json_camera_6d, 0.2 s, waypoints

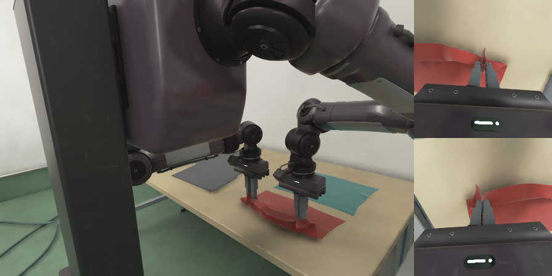R 261 211 689, 8 96 26, -64 -15 75, 2. L 149 184 828, 8 96 27, -64 -16 75, 9. Base. Camera 455, -5 -97 -24
{"right": {"position": [0.261, 0.211, 0.689], "rotation": [-0.765, 0.232, -0.601, -0.639, -0.153, 0.754], "gripper": 0.002}, "left": {"position": [0.149, 0.184, 0.828], "rotation": [-0.766, 0.230, -0.601, -0.638, -0.157, 0.754], "gripper": 0.009}, "base": [0.000, 0.000, 0.000]}

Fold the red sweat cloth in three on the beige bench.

{"right": {"position": [0.271, 0.213, 0.699], "rotation": [-0.769, 0.163, -0.618, -0.639, -0.157, 0.753], "gripper": 0.001}, "left": {"position": [0.165, 0.186, 0.838], "rotation": [-0.770, 0.161, -0.618, -0.638, -0.153, 0.755], "gripper": 0.005}, "base": [0.000, 0.000, 0.000]}
